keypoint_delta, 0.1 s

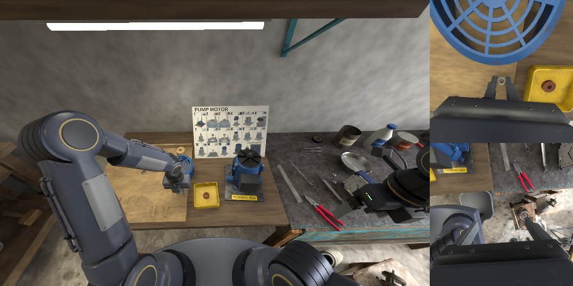R 373 404 133, 0 100 0, 100 0 3, 104. L -165 682 325, 0 100 0, 100 0 3, 19. Base. Camera 1576, 0 73 69, 100 0 0

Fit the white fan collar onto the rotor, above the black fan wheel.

R500500499 L520468504490500498510500502 B500500500
